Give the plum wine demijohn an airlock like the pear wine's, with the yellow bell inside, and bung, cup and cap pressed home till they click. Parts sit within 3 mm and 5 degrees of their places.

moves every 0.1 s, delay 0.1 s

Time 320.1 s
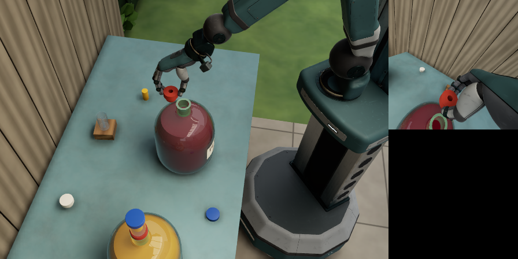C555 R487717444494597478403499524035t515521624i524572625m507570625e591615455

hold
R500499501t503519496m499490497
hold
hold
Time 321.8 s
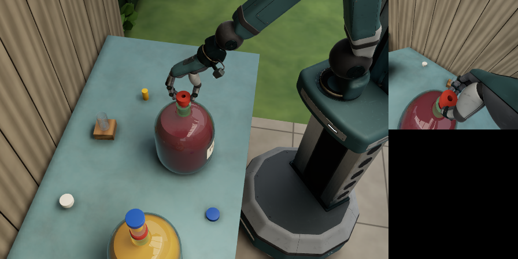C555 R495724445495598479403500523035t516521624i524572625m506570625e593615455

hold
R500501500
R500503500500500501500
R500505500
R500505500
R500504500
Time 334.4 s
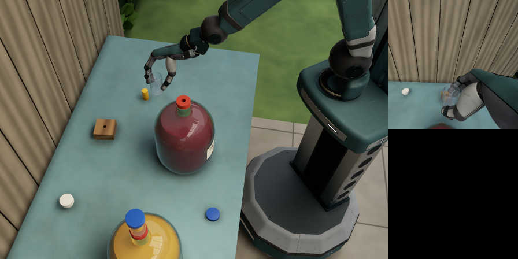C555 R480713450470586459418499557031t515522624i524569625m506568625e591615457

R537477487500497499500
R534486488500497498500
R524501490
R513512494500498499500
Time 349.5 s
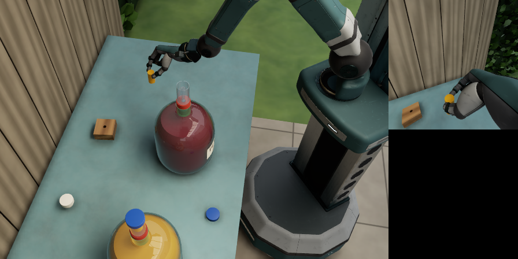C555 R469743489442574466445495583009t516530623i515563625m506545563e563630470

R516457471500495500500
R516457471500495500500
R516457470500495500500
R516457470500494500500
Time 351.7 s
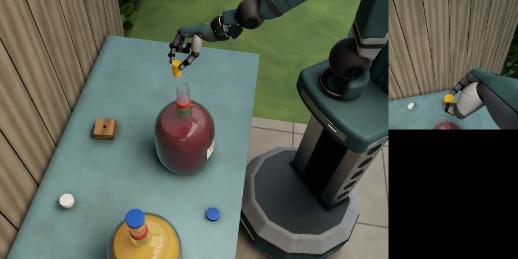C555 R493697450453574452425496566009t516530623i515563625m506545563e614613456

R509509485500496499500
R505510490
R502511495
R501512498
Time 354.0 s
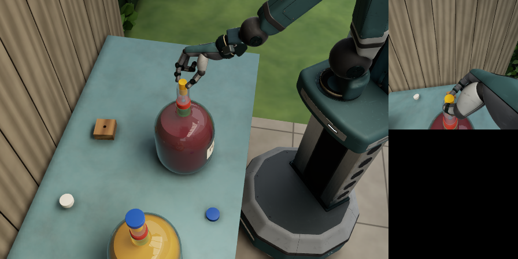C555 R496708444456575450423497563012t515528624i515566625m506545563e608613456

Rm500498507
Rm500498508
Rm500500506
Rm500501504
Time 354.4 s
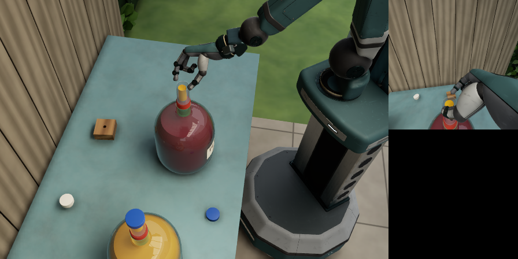C555 R496708444456575450423497563022t515521624i515573625m506542570e608613456

Rm500501503
hold
hold
R504496505500501500500
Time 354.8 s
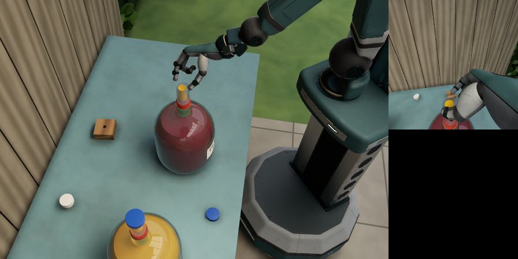C555 R496708444456575450423497563023t515520624i515573625m506543574e608613456

R509492511500503500500
R512491515500504501500
R513494515500504500500
R509498511
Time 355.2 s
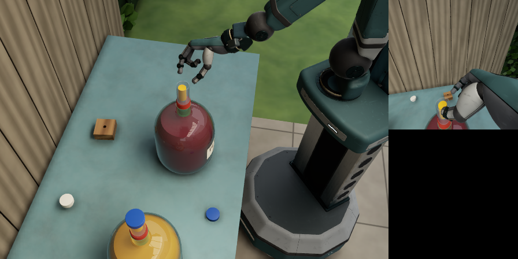C555 R500705450454574452426497567023t515520624i515573625m506543574e616613456

R505499506500502500500
R502500503
hold
R500500501
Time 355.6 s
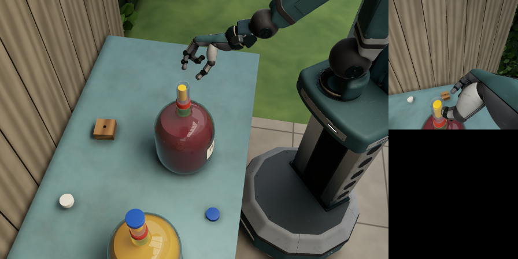C555 R502704452453574453427497568023t515520624i515573625m506543574e618613456

hold
hold
R499500494500498499500
R498500488500497499500
R498501484499497499500
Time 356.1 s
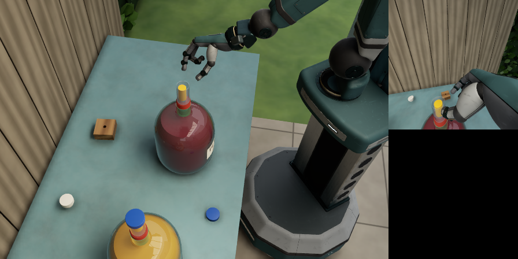C555 R502704450454575452426497567023t515520624i515573625m506543574e618613456

R498503483499497499500
R498505483499496499500
R498507485499497499500
R498510489499498499500
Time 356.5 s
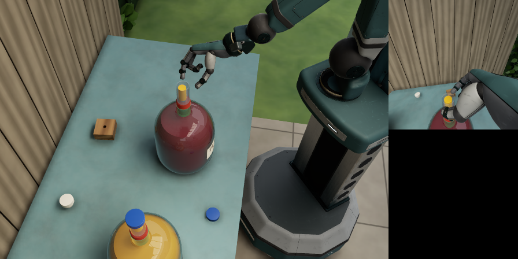C555 R501707442458575448422500563023t515520624i515573625m506543574e614613456

R499511493
R500509497500499500500
R500506499
hold
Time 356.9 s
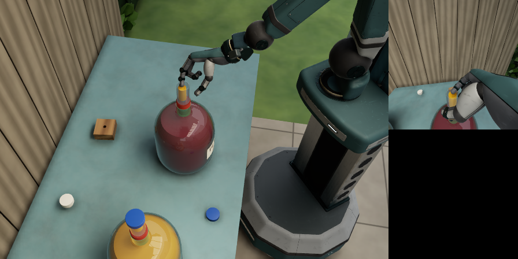C555 R500710441459575448421500562023t515520624i515573625m506543574e611613456

R500502500
R502502500
R503502500
R504501500i499500500
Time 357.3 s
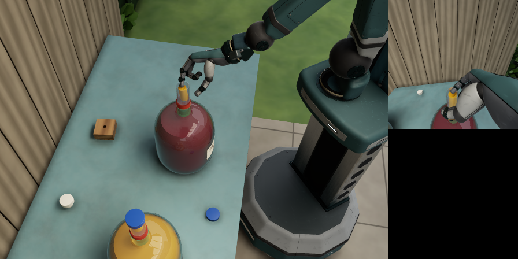C555 R501710441459575448421500562023t515520624i516574625m506543574e610613456

R504501500
R504502500
R503502500
R502502500
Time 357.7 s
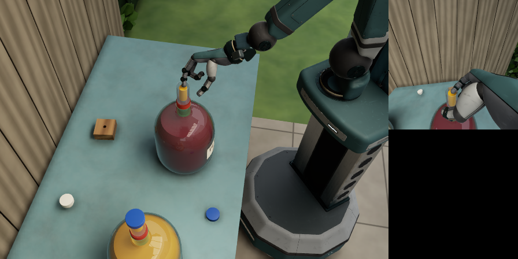C555 R502710441458574448421499562023t515520624i516574625m506543574e612613456

R501501500
R501499500
R501497500i499499500
hold
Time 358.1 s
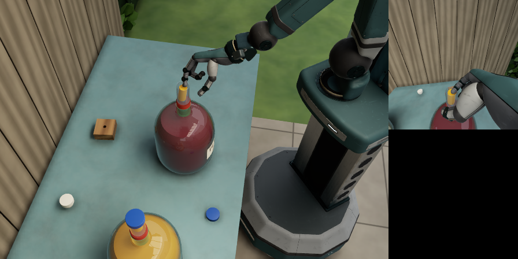C555 R503710441459575448421500562023t515520624i515574625m506543574e613613456

hold
hold
hold
R499493508500502500500
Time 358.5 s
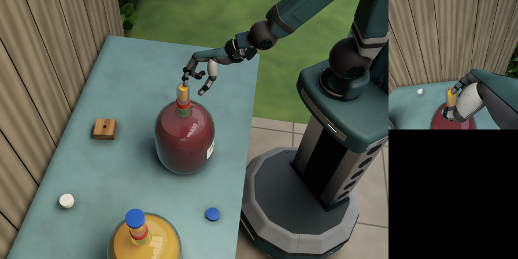C555 R503710441459575448421500562023t515520624i515573625m506543574e613613456

R498487517500505500500
R498487523500506500500
R498491524500506500500
R498496518500505500500
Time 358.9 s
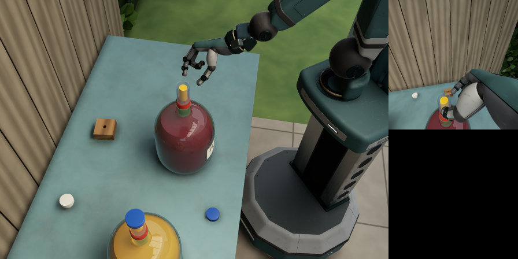C555 R502705449455575451426500568023t515520624i515573625m506543574e617613456

R499498510
R500499504
R500500502
hold
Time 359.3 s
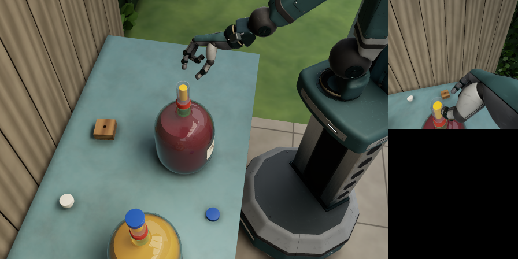C555 R502704452454575452428500569023t515520624i515573625m506543574e618613456

R500500501
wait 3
Rt500499501i501502501m500500501
Rt500492502i501510502m499501512
Rt500481502i503520502m498512533
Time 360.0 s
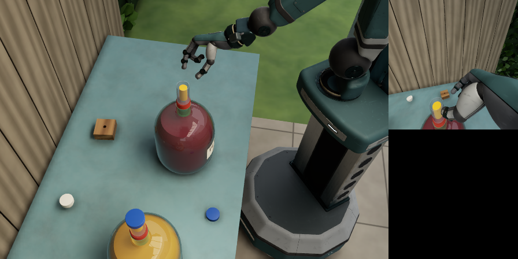C555 R502704452454575452428500569024t515520624i515575626m506543575e618613456

Rt500473500i506526499m497541547
Rt500476497i506520497m499554538
Ri506512497m502550517
Rm503529502
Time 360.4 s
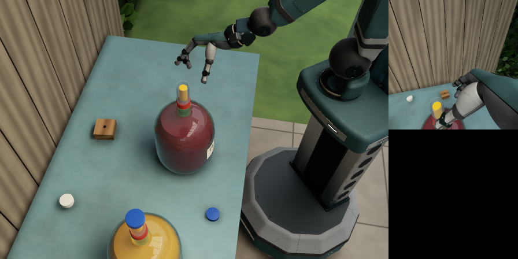C555 R502704452454575452428500569087t515492624i521601626m504587626e618613456

hold
hold
Rt500499500
hold
hold
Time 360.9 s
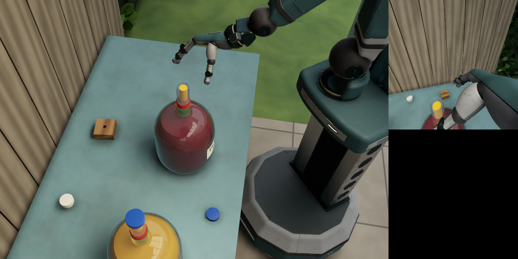C555 R502704452454575452428500569096t515488623i524605625m507606625e618613456

R506503501500500496500t500507501i500497501m500496500
R513507502500501492500t500512501i500488501m500487500
R521512500500500487500t500513501i500488501
R526516497500498483500t500513500i500490499m500487500
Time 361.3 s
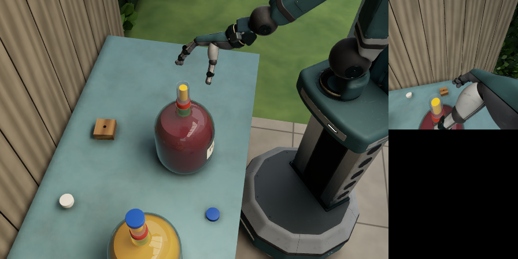C555 R504706452458577452428504570092t515494624i524601626m506601625e619613456

R526519489502495483500t500506500i500492499m500495500
R524522482503491484500t500505500i500496500m500495500
R521524477504488486500t500504500i500499500m500498500
R518524474504486488500t500508500i500499500m500496500
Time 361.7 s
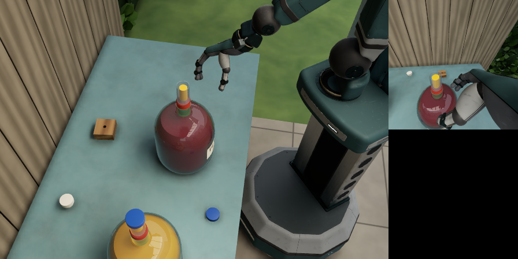C555 R517716447484586452426522563068t515506624i523588625m506589625e620613456

R514523472504485491500t500502500m500499500
R511523472505483493500t500499500i500498500m500499500
R508522473505482496500
R505520474505482498500
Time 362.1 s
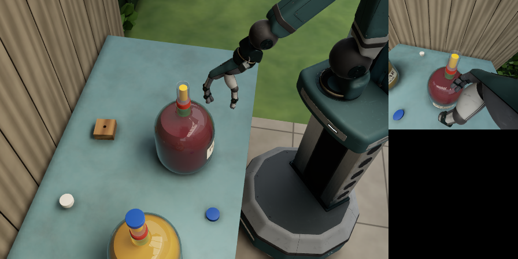C555 R524726436506590458416528546063t515509624i523587625m506587625e611613456

R503519476505482500500
R501520476505482502500
R500520476505482502500
R499521476505482503500
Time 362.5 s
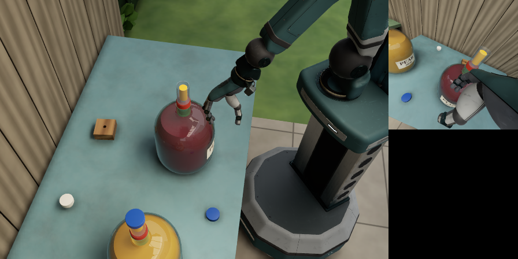C555 R525735427516594469406524524064t515508624i523586625m506587625e600614453

R498523476504483504500
R497526475504483504500
R496530474504483504500
R494534472504483505500
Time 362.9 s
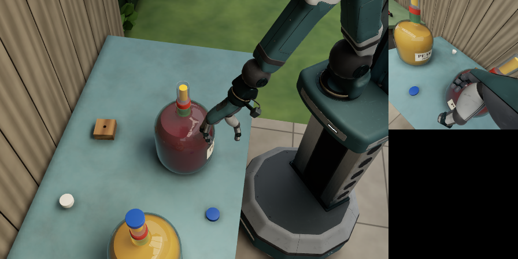C555 R524746417518596480402519500064t515508624i523586625m506587625e586617446

R492539470503483506500
R491543470503484507500
R491546470502485507500
R491546470502486507500
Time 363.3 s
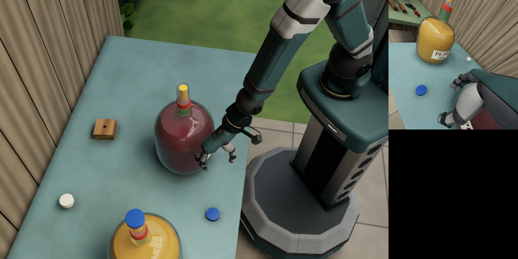C555 R521761407515598489403512478064t515508624i523586625m506587625e572625437

R490545472502487507500
R491542474501488507500
R493535478501491506500
R494526483500494504500
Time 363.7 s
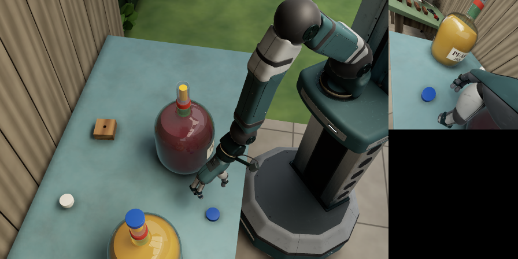C555 R516780395507600495409504459064t515508624i523586625m506587625e557642424

R496515490500497503500
R498507495500498502500
hold
R500501499
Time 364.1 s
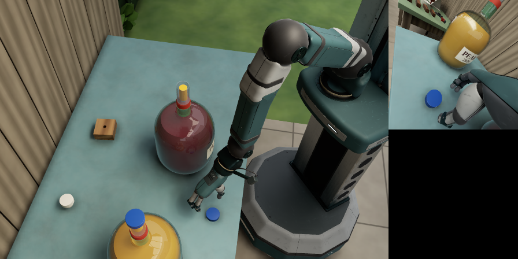C555 R514788390503600496412500453064t515508624i523586625m506587625e553650419

hold
hold
hold
R502506497500499500500t500502500i500499500m500499500
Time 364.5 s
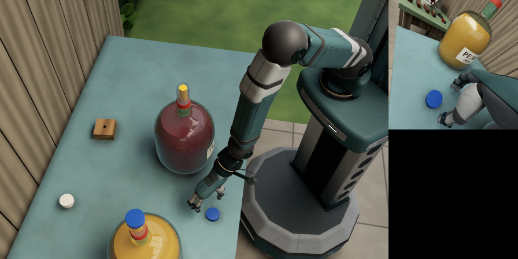C555 R514789390502600495412500453064t515508624i523586625m506587625e553650419

R505512493500498500500t500508500i500496500m500497500
R506516490500498500500t500503500i500499500m500499500
R507516489500497500500t501508500i500496500m500496500
R506513491t500502500i500498500m500498500
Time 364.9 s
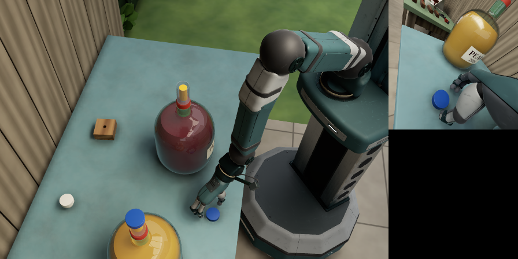C555 R516795386503600496413500450057t515513624i523584625m506585625e551655415

R504510493500498500500t500508500i500495500m500496500
R503505496t500496500i501500500m500499500
Ri500501500
Ri500502500
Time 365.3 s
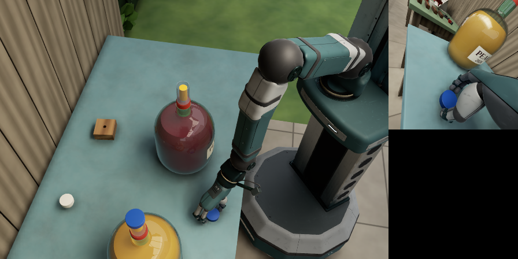C555 R518797384503600496414500448051t515515624i524581625m506582625e551658413

Rt500504500i500495500m500495500
Rt500505500i500495500
Rt500505500i500495500
Rt500504500i500495500m500495500
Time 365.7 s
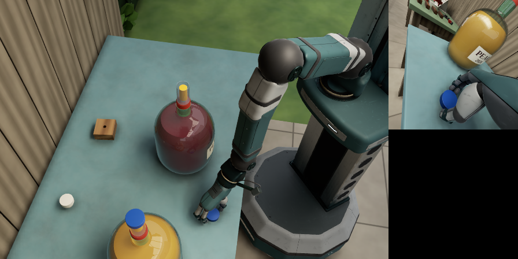C555 R518797384503600496414500448047t515516624i524578625m506579625e551658413

Rt500504500i500495500m500495500
Rt500504500i500495500
Rt499500500i500498500m500496500
Rt500499500i500501500m500495500
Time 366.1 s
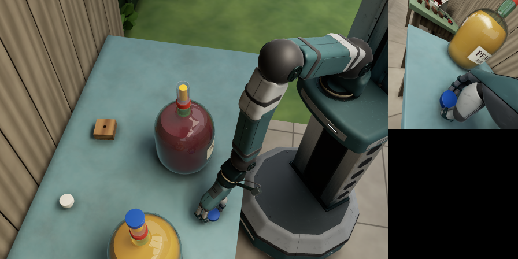C555 R518797384503600496414500449040t515518625i524573626m506573625e551658413

Ri500501500m500499500
Rt501508499i500496500m500499500
Rt501515498i499493499m500497499
Rt501516497i499493498m500495498
Ri499493498
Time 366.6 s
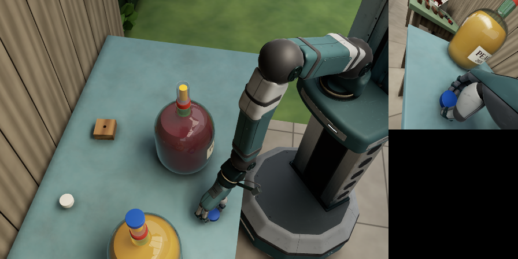C555 R518797384503600496414500449038t515520624i524573626m506572625e551658413

Rt501515497i499491498m500493498
Ri499491499
hold
hold
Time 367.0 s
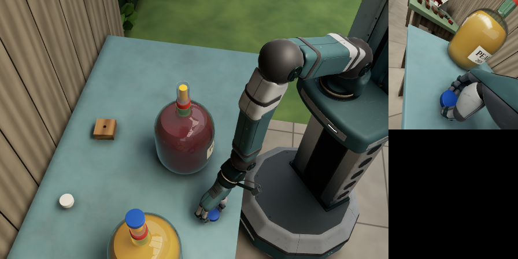C555 R518797384503600496414500449037t515520624i524572625m506572625e551658413

Rt501516497
Ri499491498m500493498
Rm500492498
hold
hold
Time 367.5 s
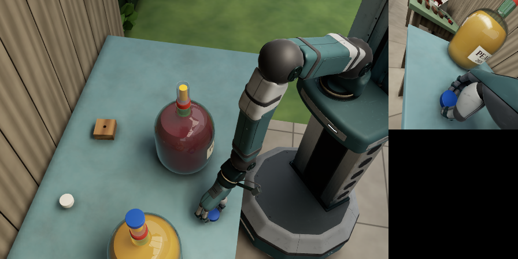C555 R518797384503600496414500449037t515520624i524572625m506572625e551658413

R500490500
R500477501
R497464505500502500500
R493456509500503500500
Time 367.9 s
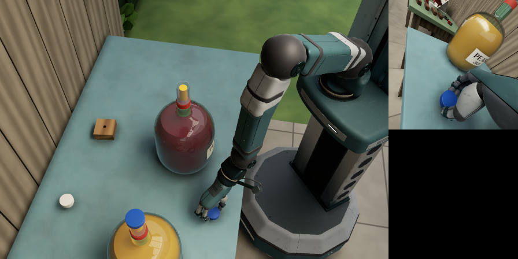C555 R518791385503600496414500449037t515520624i524572625m506572625e555650416

R489453514500505499500
R486453519500506499500
R484454521501506499500
R483455522501506499500
